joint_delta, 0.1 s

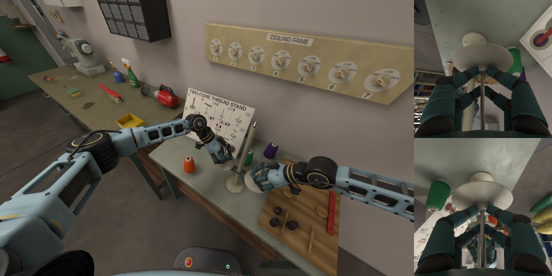R joints 82 78 -108 129 -101 34 79, 409 -167 160, 31 53 -79, -87 50 0, 11, tips 18 -14 130, 19 13 129, -19 4 126, -19 -6 127. L joints 72 23 -86 78 -75 58 35, 488 -53 161, -12 -60 -79, 98 -19 0, 10, tips 19 13 129, 19 -14 130, -19 -5 127, -19 5 127. Torso joints 700. Base. Camera 132 6 671, 68 5 -73, 8 -100 0

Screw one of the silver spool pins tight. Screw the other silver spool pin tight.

R475506508544299510767489t501523488i500468479m500477484r500524484 L499454516415544585359490t499479489i500534478m500524483r500476484 B500500500
